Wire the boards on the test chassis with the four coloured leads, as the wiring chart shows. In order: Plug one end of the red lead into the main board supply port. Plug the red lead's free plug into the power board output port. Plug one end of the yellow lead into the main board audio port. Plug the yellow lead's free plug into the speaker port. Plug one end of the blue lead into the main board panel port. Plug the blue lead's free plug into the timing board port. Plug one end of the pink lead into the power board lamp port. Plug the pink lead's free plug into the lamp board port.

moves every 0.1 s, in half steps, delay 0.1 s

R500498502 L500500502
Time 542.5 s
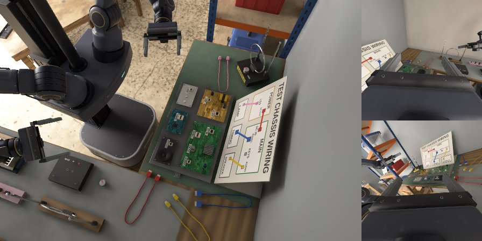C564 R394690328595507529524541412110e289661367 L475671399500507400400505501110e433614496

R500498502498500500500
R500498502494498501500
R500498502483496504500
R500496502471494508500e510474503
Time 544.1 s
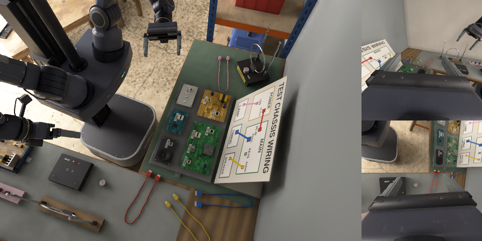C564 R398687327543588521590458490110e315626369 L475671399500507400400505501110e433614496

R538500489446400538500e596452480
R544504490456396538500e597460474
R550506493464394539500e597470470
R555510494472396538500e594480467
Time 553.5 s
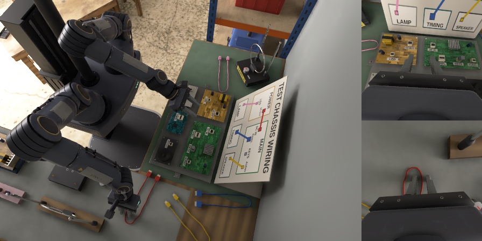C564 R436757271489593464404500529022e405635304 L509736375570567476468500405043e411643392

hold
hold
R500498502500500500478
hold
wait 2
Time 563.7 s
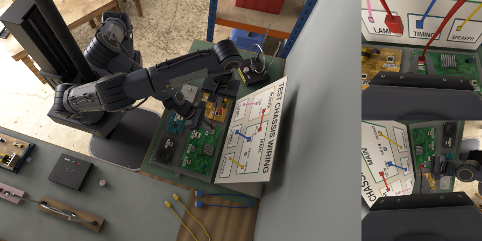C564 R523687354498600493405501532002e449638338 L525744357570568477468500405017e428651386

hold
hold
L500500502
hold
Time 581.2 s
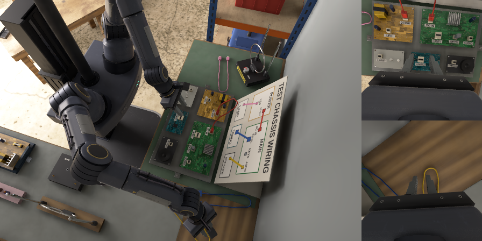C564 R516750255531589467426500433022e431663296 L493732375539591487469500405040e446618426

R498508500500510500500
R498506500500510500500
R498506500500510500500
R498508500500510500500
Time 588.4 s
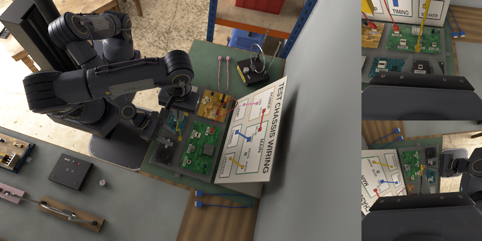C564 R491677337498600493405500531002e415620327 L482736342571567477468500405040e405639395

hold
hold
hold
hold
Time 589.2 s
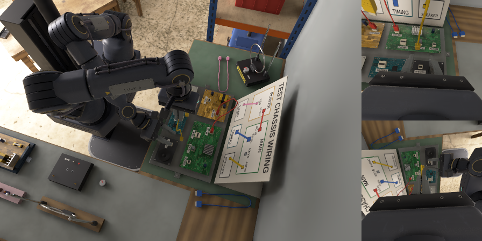C564 R491677337498600493405500531002e415620327 L482736342571567477468500405040e405639395

hold
L527498506505496493500
L553498508510494489500
L552498504507496491500
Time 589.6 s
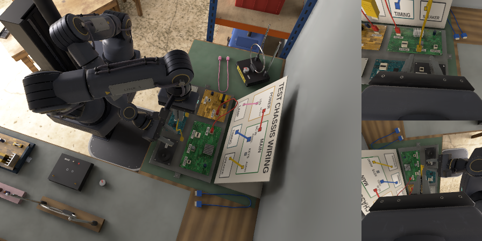C564 R491677337498600493405500531002e415620327 L486736343573565480470504405040e406639395

L534496501503498496500
L516496500
hold
L500498500
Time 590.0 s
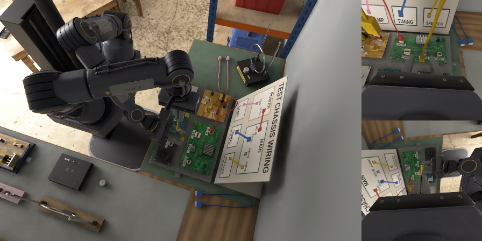C564 R491677337498600493405500531002e415620327 L492735342575564482472507404040e411641392

hold
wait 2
L502502500500500500460
L506504499
hold
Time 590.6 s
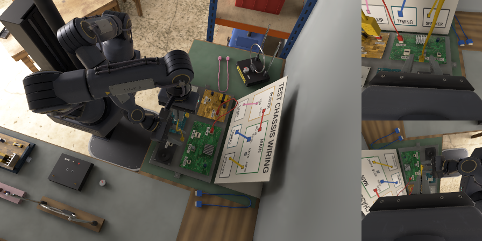C564 R491677337498600493405500531002e415620327 L493735342575564482472507404040e411641392

hold
hold
hold
R504508484 L505502481498500502500
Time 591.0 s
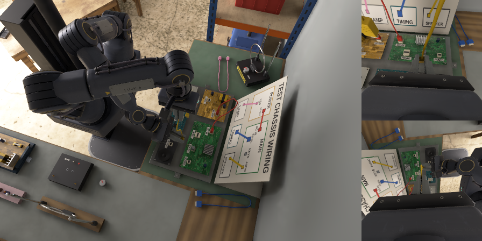C564 R491677337498600493405500531002e415620327 L493736342575564482472507404013e412642392

R512520463 L513508455495502505500
R519534438 L520520430495504507500
R523540429 L522528420495504509500
R520534436 L520532434495502507500
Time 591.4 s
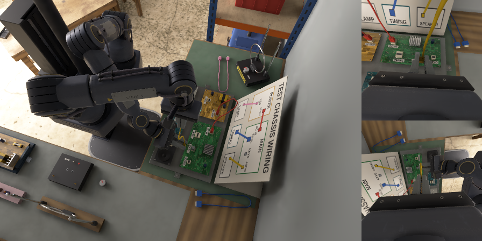C564 R493682330498600493405500531002e417622325 L496738333573566480470504405013e419644389

R515524456 L514532460495502503500
R508514473 L507526481
R504510484 L503518492
R501504492 L502510500
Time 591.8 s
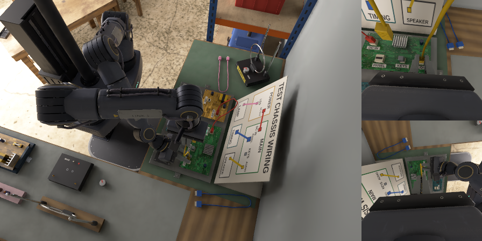C564 R497688319498600493405500531002e420625321 L500745323570568478469500405013e427652385

hold
hold
hold
hold
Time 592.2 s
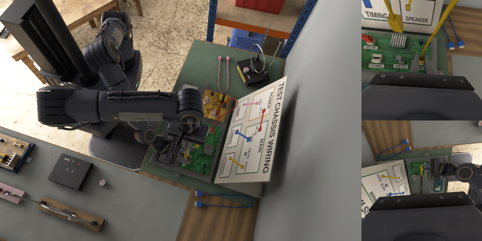C564 R498689317498600493405500531002e420626321 L500747322570568477469500405013e428654385

hold
Le492506497
L500502502
L502504502498502498500
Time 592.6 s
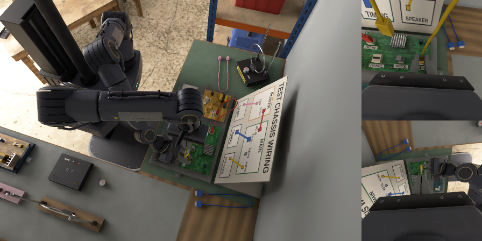C564 R498689317498600493405500531002e420626321 L500747322570568477469500405013e427654384

L500506502
L500506502
L500510502
L500514502
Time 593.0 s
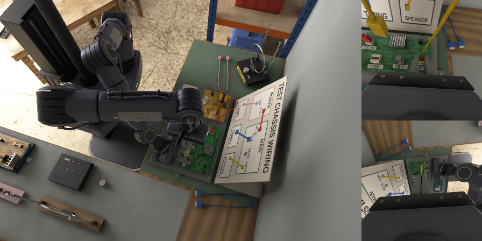C564 R497688317498600493405500531002e420626321 L500747322570567476468500405013e425655384

L500520502
L500524502
L500528502
L500528502
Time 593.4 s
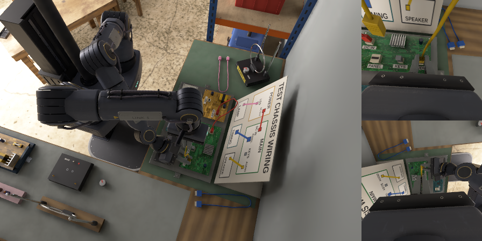C564 R497688317498600493405500531002e421626321 L500748322571566476468500405013e425656383

L500528502
L500532502
L500538502501500504500
L500542502
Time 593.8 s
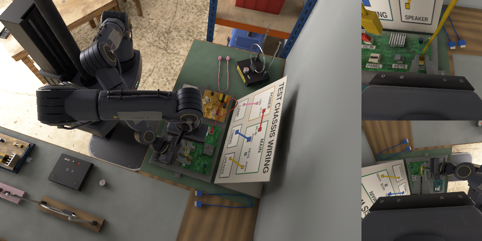C564 R497688318498600493405500531002e421626321 L500749322572565476468500405013e424657383

L500500502502500502500
L500500502501500504500
hold
hold
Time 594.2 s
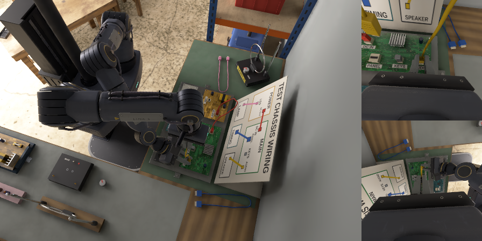C564 R498689317498600493405500531002e421626321 L500749322571566477469500405013e425657383

hold
hold
L500498502500500502500
L500496502
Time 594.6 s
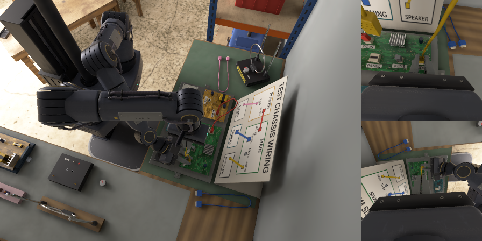C564 R497689317498600493405500531002e420626321 L500749322571566477469500405013e425657383

L500494502500500502500
hold
hold
hold
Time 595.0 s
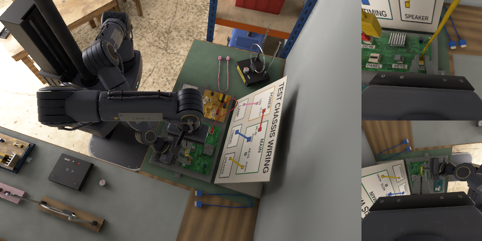C564 R497689317498600493405500531002e420626321 L500749322570567477469500405013e426656383

hold
hold
L498494502500500500510
L498494502500500500507
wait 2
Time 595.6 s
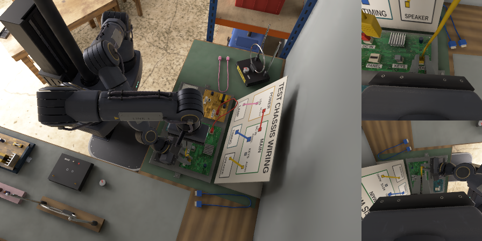C564 R498689317498600493405500531002e420626321 L500749322570568477469500405013e427656384

hold
hold
R500500502 L499502504
hold
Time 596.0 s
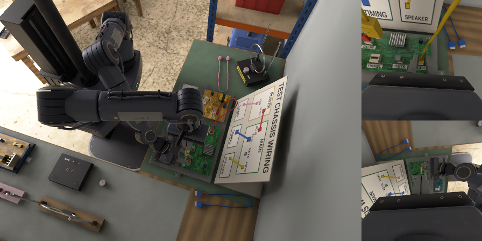C564 R497689317498600493405500531002e420626321 L500748322570567477469500405020e427655384

hold
hold
L483484508500500500520
L467466517500500498500
L459442532511500496500
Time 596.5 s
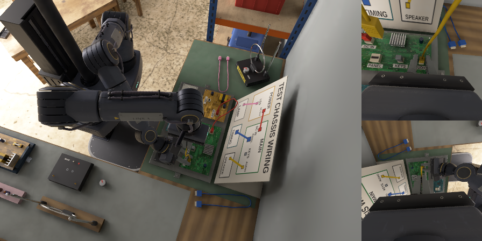C564 R498689317498600493405500531002e420626321 L499748323570568477469500405020e426654384

L465426547521500493500
L481420558527500494500
L496422566527500492500e498440542
L506438557521500493500e497456534
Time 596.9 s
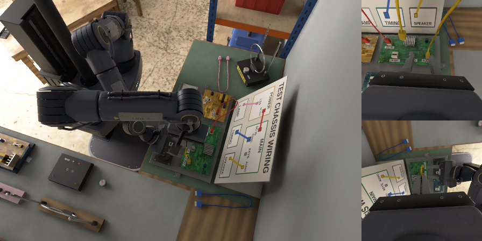C564 R497689317498600493405500531002e420626321 L493736330572567483468510406040e422642392

L508454544513500496500e500468526
L506474527
L504484515
hold
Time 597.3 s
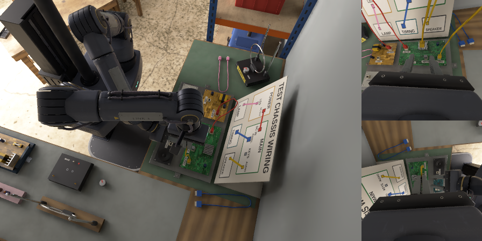C564 R498689317498600493405500531002e420626321 L494724340575566492469524408040e421634398

L499498504
hold
hold
L530504490497496495500
L558508478495492493500
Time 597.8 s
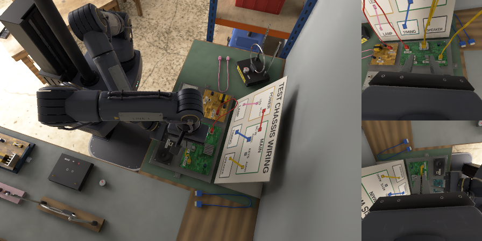C564 R498689317498600493405500531002e420626321 L494723341575566492469524408040e421633398

L558506480495494495500
L538500487
L519498497
L508498499500500498500
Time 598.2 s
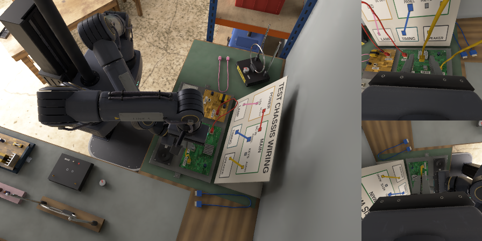C564 R498689317498600493405500531002e420626321 L505724337577563493473522406040e427639394

hold
hold
hold
L498494502500500500460
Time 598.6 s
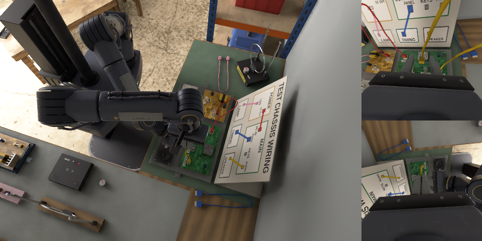C564 R498689317498600493405500531002e420626321 L506724336577563493473522406040e428639394

L496492501
L496494501
hold
hold
